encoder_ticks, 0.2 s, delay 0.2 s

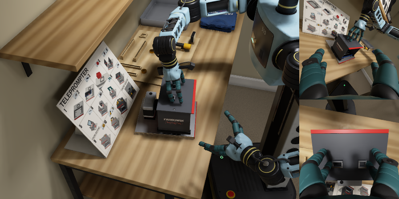R joints 81 10 -83 82 93 -96 -7, 422 32 173, -21 4 -98, 19 98 0, 103, tips 19 -60 131, 19 60 131, -19 51 132, -19 -52 132. L joints 87 124 -120 125 -13 54 -173, 314 292 214, 48 -85 -20, -68 -51 53, 112, tips 19 66 131, 19 -66 131, -19 -66 131, -19 66 131. Torso joints 704. Base. Camera 521 958 1024, 1 -72 -69, -100 3 -5
2967,2163,1106,2981,3102,958,1966,103,19,-60,131,19,60,131,-19,51,132,-19,-52,132,3037,3455,685,3472,1901,2660,83,112,19,66,131,19,-66,131,-19,-66,131,-19,66,131,704,0,0,2048

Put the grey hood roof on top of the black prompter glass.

2958,2162,1100,2977,3093,967,1962,104,19,-60,131,19,60,131,-19,40,133,-19,-42,133,3037,3454,684,3471,1901,2660,84,112,19,66,131,19,-66,131,-19,-66,131,-19,65,131,704,0,0,2048
